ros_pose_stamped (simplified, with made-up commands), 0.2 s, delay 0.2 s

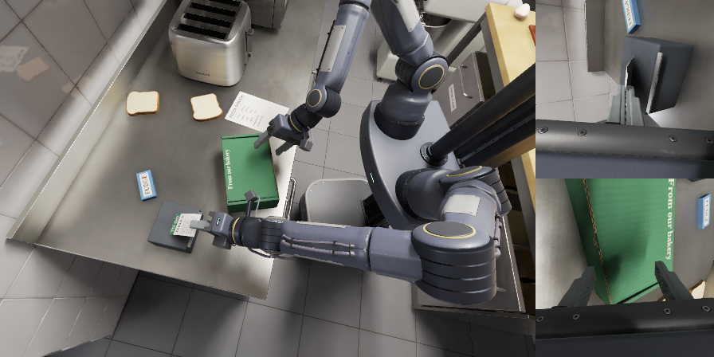R 519 -24 115, 56 9 -82, 82 4 57, 76. L 724 214 130, 86 -25 -45, -44 12 -89, 0. Base. Camera 597 381 783, -9 -41 -91, -100 6 7
right_pose: {position: {x: 0.5194, y: -0.0244, z: 0.1149}, orientation: {x: 0.652, y: 0.696, z: 0.237, w: 0.183}}
right_gripper: {position: 0.0764}
left_pose: {position: {x: 0.7237, y: 0.2136, z: 0.1303}, orientation: {x: -0.514, y: 0.681, z: -0.418, w: 0.313}}
left_gripper: {position: 0.0002}
base: {forward: 0.0000, left: 0.0000, turn_left: 0.000}

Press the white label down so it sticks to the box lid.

right_pose: {position: {x: 0.5604, y: -0.0504, z: 0.1306}, orientation: {x: 0.698, y: 0.661, z: 0.274, w: -0.019}}
right_gripper: {position: 0.0194}
left_pose: {position: {x: 0.6790, y: 0.1593, z: 0.1614}, orientation: {x: -0.544, y: 0.654, z: -0.406, w: 0.333}}
left_gripper: {position: 0.0000}
